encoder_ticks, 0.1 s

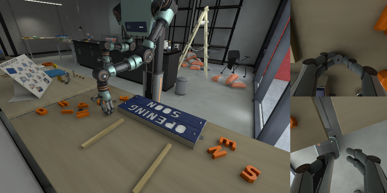R joints -33 11 134 10 -99 107, 240 -262 106, 0 0 -100, -17 -99 0, 38, tips 0 -28 145, 12 27 146, -12 27 146. L joints 27 -7 56 -9 -83 99, 548 187 18, 0 5 -100, 9 -99 -5, 18, tips 0 19 145, 12 -16 146, -12 -16 147. Torso joints 906. Base. Camera 884 801 479, -66 -59 -46, -68 73 3
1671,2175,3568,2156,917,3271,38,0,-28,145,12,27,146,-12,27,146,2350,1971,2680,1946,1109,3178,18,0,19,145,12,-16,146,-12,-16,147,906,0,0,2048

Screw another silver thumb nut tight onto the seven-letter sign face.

1671,2176,3568,2156,917,3271,38,0,-28,145,12,27,146,-12,28,146,2350,1971,2680,1946,1109,3178,3,0,11,142,12,-10,145,-12,-8,144,906,0,0,2048
